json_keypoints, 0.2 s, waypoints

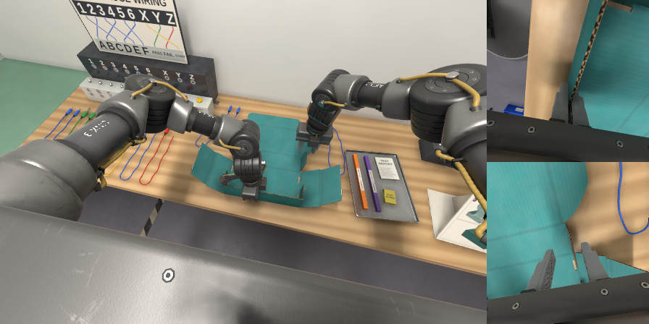R 613 -128 99, 5 0 -100, 1 -100 0, 40. L 418 32 42, 0 -14 -99, 100 0 0, 3. Base. Camera 115 14 743, 52 10 -85, 20 -98 0
{"right": {"points": [606.8, -128.0, 218.9, 613.0, -97.8, 99.1, 613.4, -157.9, 99.0]}, "left": {"points": [417.4, 48.2, 161.0, 429.1, 31.6, 42.2, 406.6, 31.5, 42.1]}, "base": [0.0, 0.0, 0.000]}

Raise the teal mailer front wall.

{"right": {"points": [610.3, -128.4, 188.3, 616.4, -100.1, 68.5, 616.8, -156.2, 68.4]}, "left": {"points": [420.5, 49.5, 155.4, 431.2, 33.1, 36.5, 410.3, 32.9, 36.5]}}
